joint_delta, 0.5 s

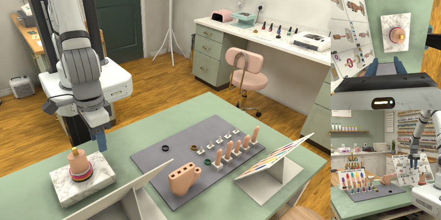R joints 12 22 118 -1 40 79, 499 -92 1046, 0 -1 -100, -100 1 0, 45. Torso joints 601. Base. Camera 975 -215 1478, -66 48 -58, 59 81 0

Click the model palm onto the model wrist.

R391593373503533606500 B500500500
